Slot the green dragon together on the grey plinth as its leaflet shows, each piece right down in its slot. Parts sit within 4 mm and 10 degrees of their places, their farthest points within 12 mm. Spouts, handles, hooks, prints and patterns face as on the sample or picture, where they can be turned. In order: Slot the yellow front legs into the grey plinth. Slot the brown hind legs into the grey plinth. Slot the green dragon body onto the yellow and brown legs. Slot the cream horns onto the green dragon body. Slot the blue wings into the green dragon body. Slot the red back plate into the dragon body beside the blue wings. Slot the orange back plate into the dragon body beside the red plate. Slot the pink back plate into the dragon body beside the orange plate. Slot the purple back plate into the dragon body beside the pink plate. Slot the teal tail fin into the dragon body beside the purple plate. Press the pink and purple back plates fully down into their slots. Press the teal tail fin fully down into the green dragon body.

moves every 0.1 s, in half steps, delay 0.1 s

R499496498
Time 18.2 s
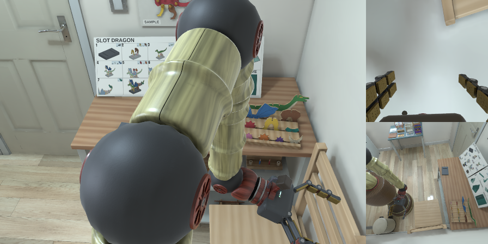C541 R580667343590528466538489592132e507547341

B501501499
B504502496
R497498497 B507504492
B511507488
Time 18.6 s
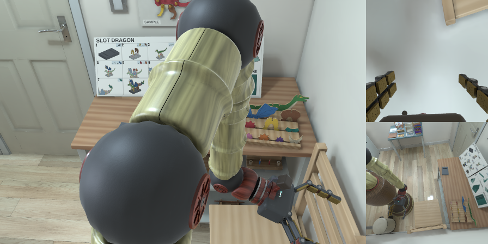C541 R580667343589528465539489591132e507547341

B515509484
B519511481
B522513477
B525515473
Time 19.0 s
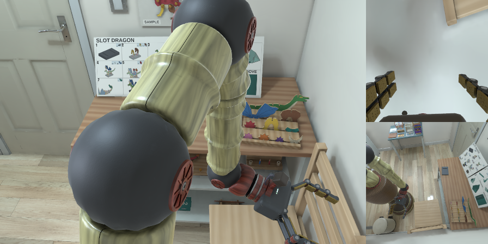C541 R577667344587528460545489589132e505547347

B529517470
B532519467
R498496499 B535520464
B537521461
